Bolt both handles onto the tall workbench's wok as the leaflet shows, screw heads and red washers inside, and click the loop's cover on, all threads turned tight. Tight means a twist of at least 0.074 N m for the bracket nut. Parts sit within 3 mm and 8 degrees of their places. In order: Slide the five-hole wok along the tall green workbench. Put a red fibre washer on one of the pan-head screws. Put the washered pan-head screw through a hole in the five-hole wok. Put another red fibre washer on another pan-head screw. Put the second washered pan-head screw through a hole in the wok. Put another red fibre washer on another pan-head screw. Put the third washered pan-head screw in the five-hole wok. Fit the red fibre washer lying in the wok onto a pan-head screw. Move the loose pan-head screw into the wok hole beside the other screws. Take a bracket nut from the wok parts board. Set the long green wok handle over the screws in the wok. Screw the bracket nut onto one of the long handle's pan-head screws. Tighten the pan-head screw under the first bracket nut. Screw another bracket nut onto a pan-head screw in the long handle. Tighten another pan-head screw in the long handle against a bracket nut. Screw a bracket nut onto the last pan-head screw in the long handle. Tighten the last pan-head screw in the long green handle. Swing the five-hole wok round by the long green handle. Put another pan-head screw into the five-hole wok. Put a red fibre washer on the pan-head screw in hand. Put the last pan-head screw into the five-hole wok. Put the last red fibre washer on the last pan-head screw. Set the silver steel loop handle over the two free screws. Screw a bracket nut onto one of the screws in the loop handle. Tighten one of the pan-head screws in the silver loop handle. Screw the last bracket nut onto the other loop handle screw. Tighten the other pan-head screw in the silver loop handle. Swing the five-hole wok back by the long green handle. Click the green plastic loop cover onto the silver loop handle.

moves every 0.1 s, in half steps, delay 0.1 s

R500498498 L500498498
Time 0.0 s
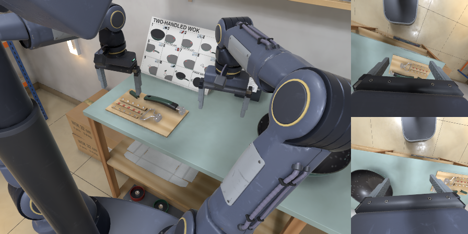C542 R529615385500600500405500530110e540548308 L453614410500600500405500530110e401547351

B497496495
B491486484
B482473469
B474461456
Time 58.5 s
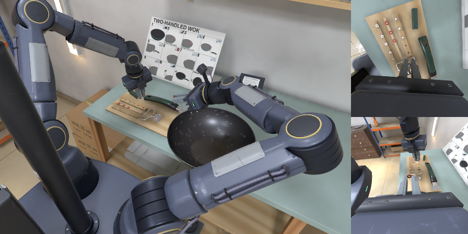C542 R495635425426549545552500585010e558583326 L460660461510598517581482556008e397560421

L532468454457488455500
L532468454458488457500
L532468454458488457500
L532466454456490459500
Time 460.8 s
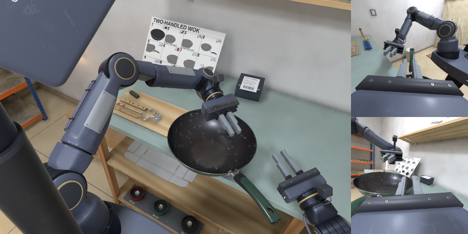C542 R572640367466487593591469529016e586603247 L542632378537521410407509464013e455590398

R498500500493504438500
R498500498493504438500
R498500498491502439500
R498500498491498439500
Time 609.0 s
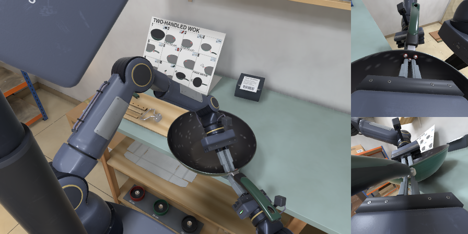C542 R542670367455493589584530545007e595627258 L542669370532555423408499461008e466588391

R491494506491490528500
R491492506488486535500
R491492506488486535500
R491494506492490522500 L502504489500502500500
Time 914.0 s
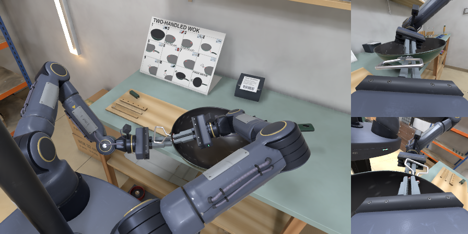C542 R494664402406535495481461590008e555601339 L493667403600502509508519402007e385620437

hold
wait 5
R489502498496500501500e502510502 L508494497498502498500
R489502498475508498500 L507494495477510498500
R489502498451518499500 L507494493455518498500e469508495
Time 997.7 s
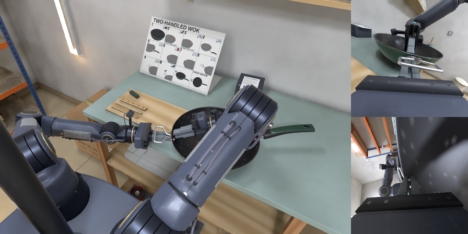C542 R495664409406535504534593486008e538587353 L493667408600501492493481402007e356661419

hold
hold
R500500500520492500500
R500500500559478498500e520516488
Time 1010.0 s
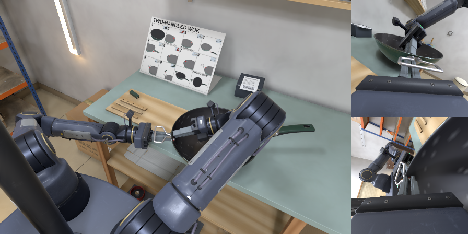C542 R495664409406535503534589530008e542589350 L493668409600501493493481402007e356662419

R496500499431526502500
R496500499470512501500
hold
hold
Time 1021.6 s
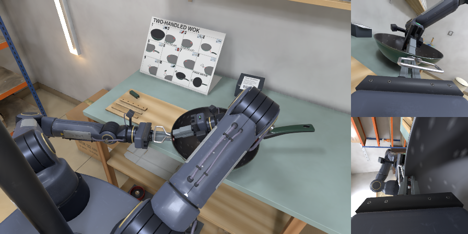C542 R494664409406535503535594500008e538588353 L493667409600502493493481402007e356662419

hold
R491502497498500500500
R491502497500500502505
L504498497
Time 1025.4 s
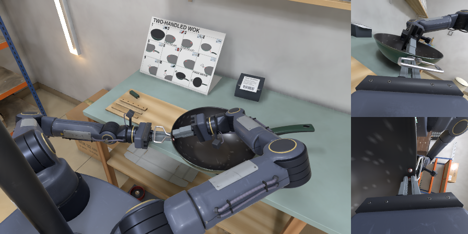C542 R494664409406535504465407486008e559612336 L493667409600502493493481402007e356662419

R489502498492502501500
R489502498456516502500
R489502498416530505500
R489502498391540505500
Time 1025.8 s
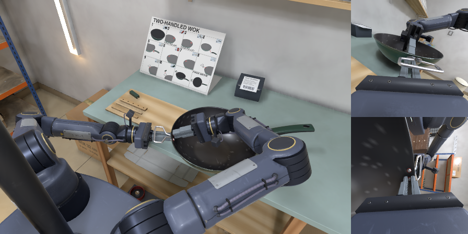C542 R494664409406535504465406506008e559610336 L493667409600502493493481402007e356662419

R489502496385542506500
R489502496385542506500
R489500496383542507500
R489500496383542507500e474470525
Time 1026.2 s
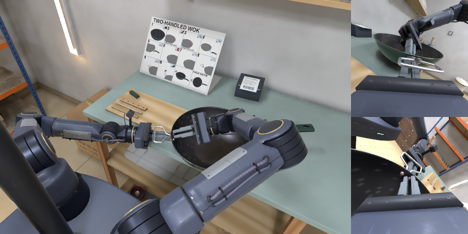C542 R494665409406535504482441579008e554601341 L493667409600502493493481402007e356662419

R489500496385542506500
R489500496385542506500
R489500498383542507500
R489500498385542506500
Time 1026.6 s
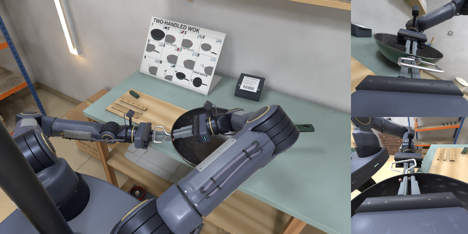C542 R494665409406535504510517598008e549595345 L493667409600502493493481402007e356662419

R489500498387542506500
R489500498387542506500 L508496497
R489500498387542506500
R490500500385544506500
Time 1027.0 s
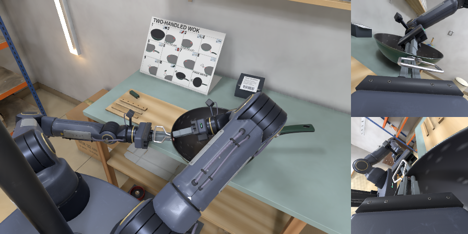C542 R494665409406535503532580550008e542590350 L493667409600502493493481402007e356662419

R490500500393542505500
R490500500430526505500
R490500500472510501500
hold
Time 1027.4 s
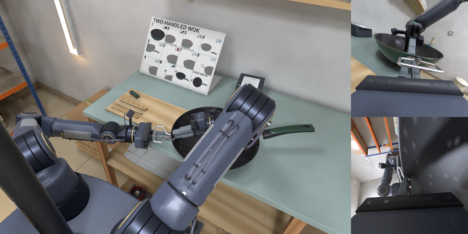C542 R494664409406535503534593488008e537587354 L493667409600502493493481402007e357662419

hold
R489502498500500502505 L503498495
R491500497506498501500 L499498496
R498500498544484498500
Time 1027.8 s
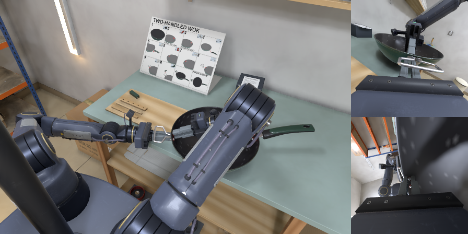C542 R494664409406535504534593487008e537587354 L493667409600501493493481402007e356662419

R502498500586468495500
R504496499609458495500e535522478
R504496497613458494500
R502498498615458496500
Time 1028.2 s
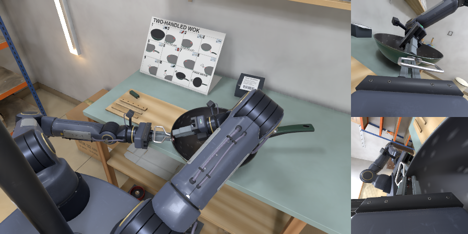C542 R495664409406535503532581549013e541589351 L493667409600501493493481402007e356662419

R500500498611458494500
R500500498613458494500
R500498498611458494500
R500498498613456494500
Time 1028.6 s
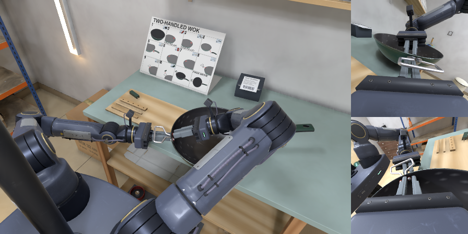C542 R495664409406535504511519598013e547593346 L493667409600501493493481402007e356662419

R500498498613458494500
R500500498613458496500
R499498496613458496500e530544476
R500500498613458494500
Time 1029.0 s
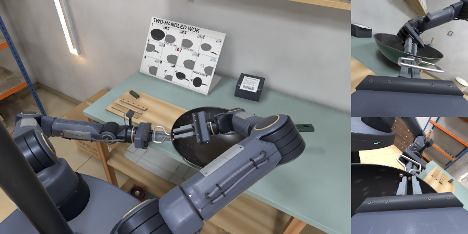C542 R495664409406535503482442580013e552599342 L493667409600501493493481402007e356662419

R500498498613458494497
R500498498611458494500
R500498498603462496500
R500500498570474495500
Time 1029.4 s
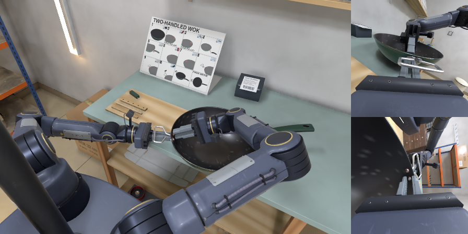C542 R495664409406535504466406508013e558607337 L493667409600501493493481402007e356662419

hold
hold
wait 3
R498498498
R495498497
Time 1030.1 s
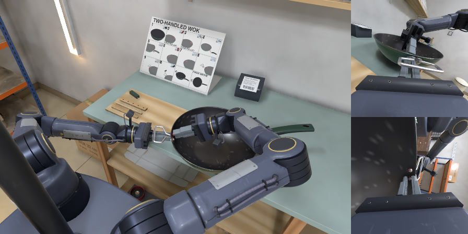C542 R495664409406535504465408486010e559611336 L493667409600501493493481402007e356662419

R491500497 L504498497
R489502498 L508496497
R489502498
R489502498500498502490
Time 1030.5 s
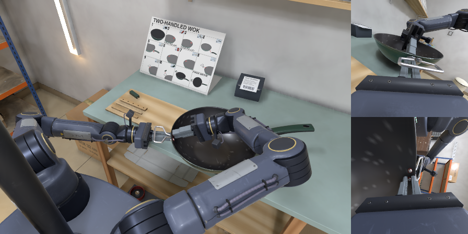C542 R494664409407535504464408486010e559610336 L493667409600502493493481402007e356662419

hold
hold
hold
hold
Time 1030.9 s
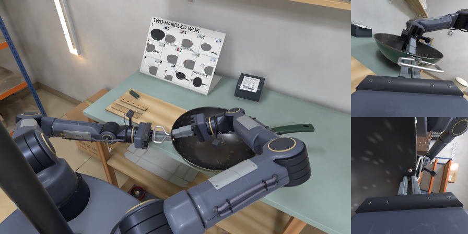C542 R494664409406535504465407485009e559611336 L493667409600502493493481402007e356662419

hold
R489502496494502499500
R489502496456516502500
R489502496414532505500
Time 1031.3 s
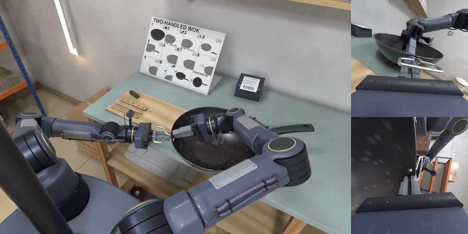C542 R494664409406535504465407490008e559611336 L493667409600502493493481402007e356662418

R489502496391540505500
R489502496387540506500e478464522 L508496499
R489502496383542507500
R489500496383542507500
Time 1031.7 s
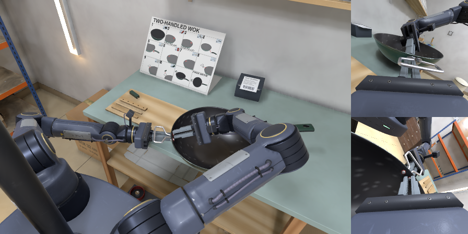C542 R494664409406535504475427563008e555603339 L493667409600502493493481402007e356662419

R489500496383542507500
R487500496383542507500
R487502498385542506500
R489502498387542506500
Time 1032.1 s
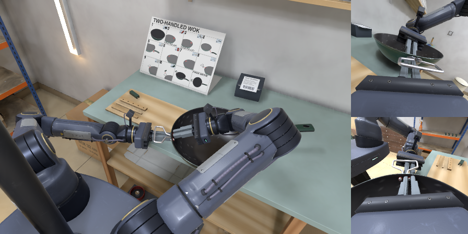C542 R494664409406535504503496600008e550596344 L493667409600502493493481402007e356662419

R489502498383542507500
R489502496383542507500
R486504499385542506500
R483502497411532504500
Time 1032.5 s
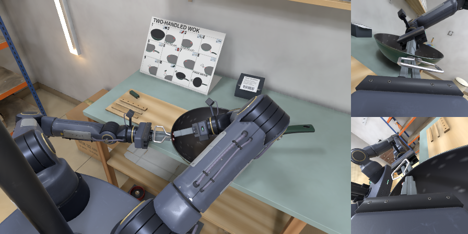C542 R495664409406535504529569567000e543591349 L493667409600502493493481402007e356662419

R483502497454516502500
hold
R485504497
hold
R500498498500500500500 L500498498
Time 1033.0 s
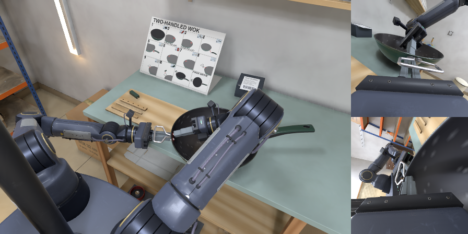C542 R495664409407535505534585540000e540588351 L493667409600502493493481402007e356662419

hold
hold
hold
hold
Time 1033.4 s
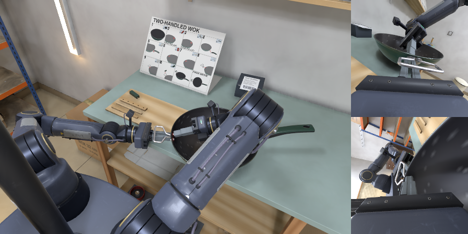C542 R495664409407535505534585540000e540588351 L493667409600501492493481402007e356661419

R500500498500500500513
R500500498506498499500 L499498496500498500500
R498500498538484497500
R498498498573470497500
R497498496593464496500
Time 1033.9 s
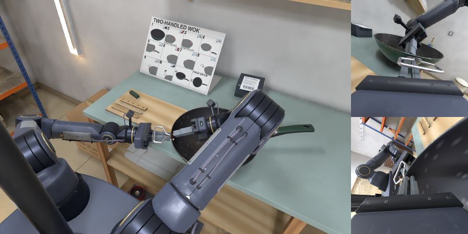C542 R495664409407536504531577556012e541589350 L493667409600502493494480402007e356664417

R502500498597464495500
R500498498597464495500
R500498498597464495500
R499498496599462496500
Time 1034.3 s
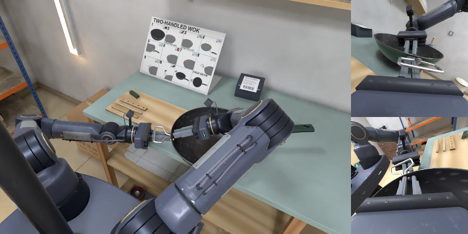C542 R495664409406535504512522597013e546592347 L493667409600502493494480402007e356664417

R500498498599462496500
R500500500597464495500
R500500498597464495497
R499498496597464495500e527536479
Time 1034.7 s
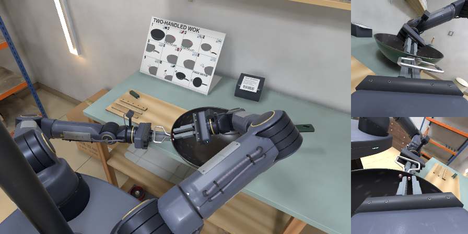C542 R495664409406535504486454588013e551597343 L493667409600502493494480402007e356664417

R500498498591466496500
R500498498559478498500
R498498498524492498500
hold
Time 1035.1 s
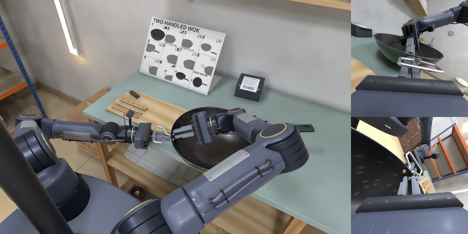C542 R495664409406535503472418550010e555603340 L493667409600502493494480402007e356664417

R500500498500500500500
hold
hold
hold
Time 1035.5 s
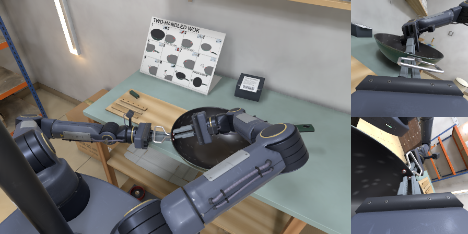C542 R495664409406535504472418549010e555603340 L493667409600502493494480402007e356664417

R497500496
R495500497
R491502497 L506498499
R489502498 L508496499
R489502498 L510496498
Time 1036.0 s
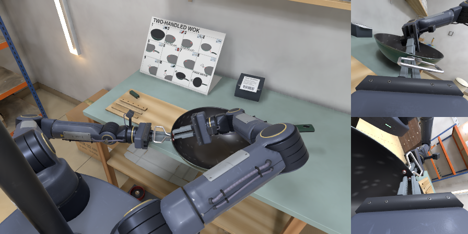C542 R494664409406535504472418550010e555603340 L493667409600502493494480402007e356664417

R489502498500500500490
hold
hold
hold
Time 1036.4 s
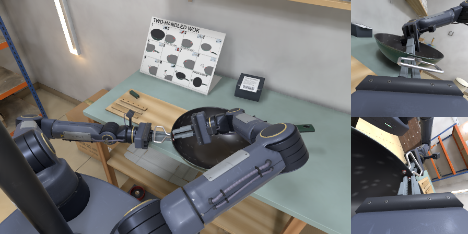C542 R494664409406535504472418550009e555603339 L493667409600502493494480402007e356664417

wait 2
L508496497514496499500
L508496499526492499500
L508496499532488498500
L508496499532488498500
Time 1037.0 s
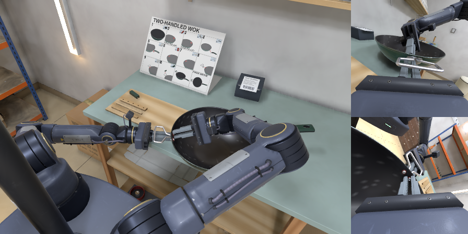C542 R494664409406535504472418550008e555603339 L493668409600502496497489401007e356672412

L508496499533488500500
L508496499533488500500e520546466
L508494501532488498500e518534474
L508494499528490499500e517524483
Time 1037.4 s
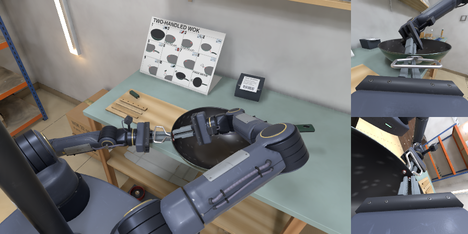C542 R494664409406535504472418550008e555603339 L493668409600503506505511401007e358684402

L508494499518494499500e514516489
Le512508498
hold
hold
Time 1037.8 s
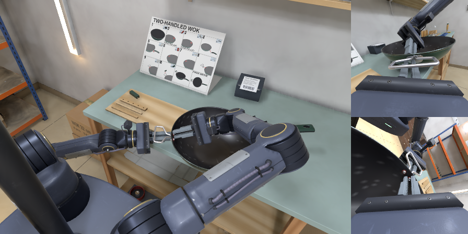C542 R494664409406535504472418550008e555603339 L493667410599502511510524403007e359687399

R493500497 L503496495
R495500497 L499498496502500500503
R498500498 L497500496
L497498496500502498500
R498500498 L498498498491504496500
L498498500484506493500
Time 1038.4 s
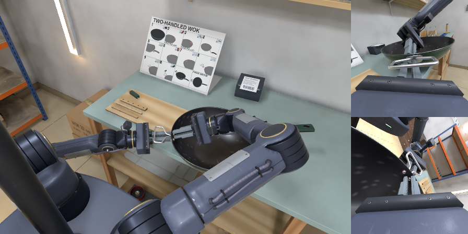C542 R494664409406535504472418550008e555603340 L493667409600501510509523403010e359687399

L500498500487506494500
hold
hold
hold
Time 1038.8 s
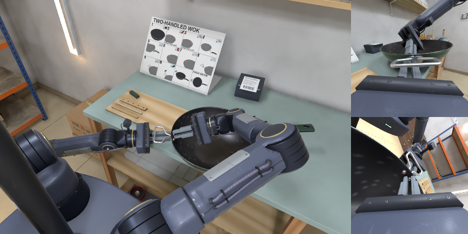C542 R494664409406535504472418550008e555603340 L493667409600498507507516402010e358683402

L500498498502500500490
hold
hold
hold
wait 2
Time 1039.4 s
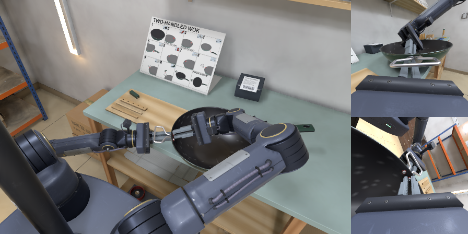C542 R494664409406535504472418550008e555603340 L493667409600498507507517402007e358683402

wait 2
R493500497 L502496500
R489502498 L506494499502498500500
L506494499512494500500
L506494499524490498500
L506494501532488498500e516530477
L506494499532490498500e514516489
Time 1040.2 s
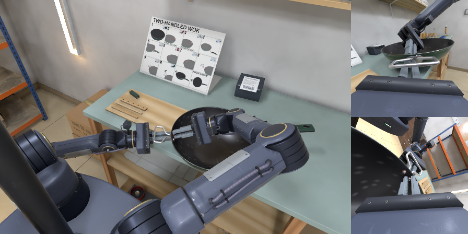C542 R494664409406535504472418550008e555603339 L493667410599498510510524403007e359687399

L506494499520494498500
R489502498498500500500 L508494497506498499500
R489502498486504501500 L508494497490504500500
R489502498474508503500 L508494497475510498500
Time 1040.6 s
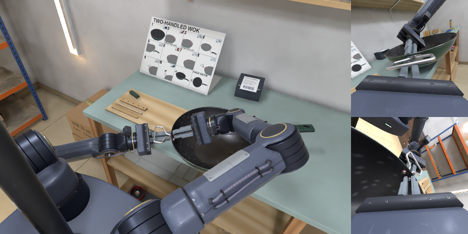C542 R494664409406535504472418550008e555603339 L493667410599496515515537408007e359689397

R489502498468510502500 L508494497467512498500
R489502496466510502500 L507494495467512498500
R489502496466512502500 L507494495465512498500
R489502496466512502500 L507494495465514498500
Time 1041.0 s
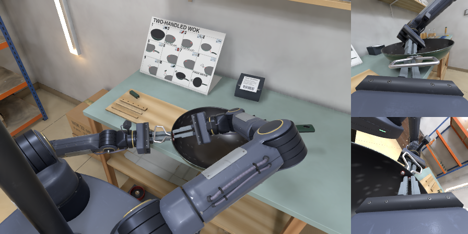C542 R494664409406535504477429567008e554601341 L493667410600498508508519402007e358683403

R489502496468512502500 L508494497467512500500
R489502496466512502500 L508494497467512500500
R489502496466510502500 L508494497477508498500
R489500496468510502500 L508494499493502497500
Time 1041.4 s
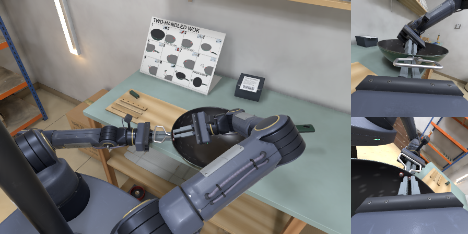C542 R494665409406535505485447583008e552599342 L493667409600499499499496400007e356674411

R489502496478506502500 L506494499512496498500
L506494499524490500500
L506494501533486500500
R489500496 L506494501534486498500
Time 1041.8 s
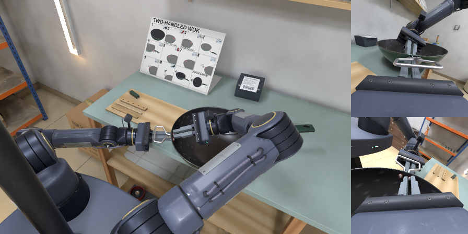C542 R494665409406535504489460591008e551598343 L493667409600499501501500400007e356676409

L506494501534488498500
L506494501536488498500
L506494499535488500500
L506494499533488500500
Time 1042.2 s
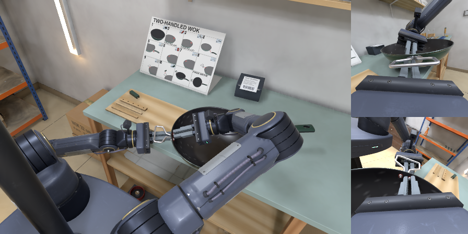C542 R494665409406535504489460591008e551598343 L493667410600498509510524403007e358684402

L506494499522492498500
R487502496498500500500 L506496499508498499500
R487502496486504501500 L508496497489504498500
R489500496474508501500 L508496497475508498500
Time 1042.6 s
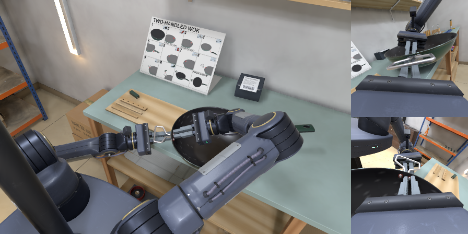C542 R494665409406535504489460591008e551598343 L493667410599496514515538408007e359688397

R489500496468512502500 L508496497467512500500
R487500496466512502500 L508496497465514500500
R487500496464512502500 L508496497465512500500
R487500496464510502500 L508494497465512498500
